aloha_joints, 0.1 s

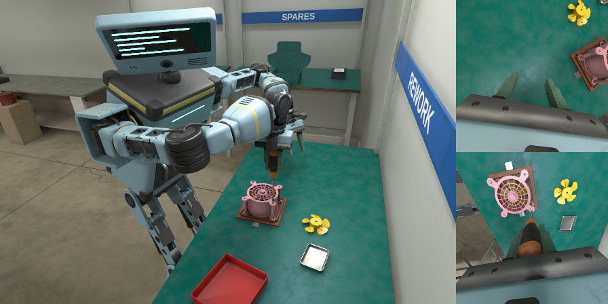R joints 118 5 -86 84 -86 100 -28, 472 28 232, 3 -8 -100, 96 29 0, 29. L joints 95 87 -85 132 -109 55 23, 418 340 126, 43 -22 -87, -46 -89 0, 55. Torso joints 449. Base. Camera 853 -707 751, -53 69 -49, 81 58 -6
[1.656, 1.520, -1.482, 2.307, -1.903, 0.955, 0.394, 0.50, 2.063, 0.086, -1.496, 1.462, -1.503, 1.738, -0.486, 0.26, 0.449, 0.000, 0.000, 0.000]

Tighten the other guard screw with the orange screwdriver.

[1.656, 1.520, -1.482, 2.307, -1.904, 0.955, 0.394, 0.50, 2.055, 0.097, -1.484, 1.489, -1.533, 1.725, -0.980, 0.00, 0.449, 0.000, 0.000, 0.000]
